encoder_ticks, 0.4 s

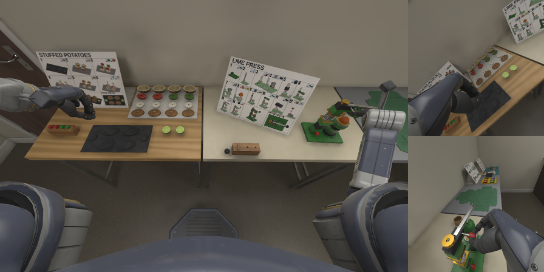R joints 79 41 -50 85 7 -62 87, 504 -624 224, 69 -6 -72, -7 -100 1, 2, tips 16 35 125, 16 59 126, 6 45 63, -10 43 56, -22 42 50. L joints 93 76 -63 116 83 -83 9, 398 358 334, 0 0 -100, -99 17 0, 0, tips 16 -49 121, 21 -54 126, 6 -47 124, -10 -43 56, -22 -42 51. Torso joints 672. Base. Head 0 58. Camera 101 0 699, 53 0 -85, 0 -100 0
2942,2518,1481,3018,2127,1342,3044,2,16,35,125,16,59,126,6,45,63,-10,43,56,-22,42,50,3102,2918,1326,3364,2989,1103,2146,0,16,-49,121,21,-54,126,6,-47,124,-10,-43,56,-22,-42,51,672,0,0,2048,2048,2707

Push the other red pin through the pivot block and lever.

2903,2541,1491,2977,2120,1350,3063,0,18,56,117,20,37,116,6,45,63,-11,43,56,-22,42,50,3102,2918,1326,3365,2989,1103,2146,0,19,-75,107,20,-36,118,4,-34,116,-10,-43,56,-22,-42,51,672,0,0,2048,2048,2706
